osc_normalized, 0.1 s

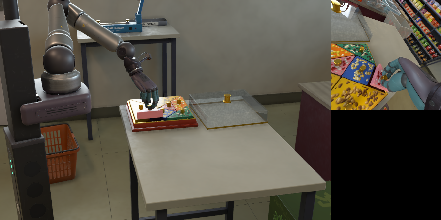R 397 -46 99, -1 2 -100, 35 -94 -2, 9, tips 15 37 124, 23 62 124, 4 61 121, -10 40 66, -21 39 60. Base. Camera -332 -1574 792, 43 82 -39, 88 -47 0

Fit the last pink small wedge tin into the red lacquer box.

[0.001, 0.003, -0.002, 0.000, 0.000, 0.000, 1.00, 0.000, 0.000, 0.000, 0.000, 0.000, 0.000, 0.000, 0.000, 0.000, 0.000, 0.000, 0.000, 0.000, 0.000, 0.000, 0.000, 0.000, 0.000]
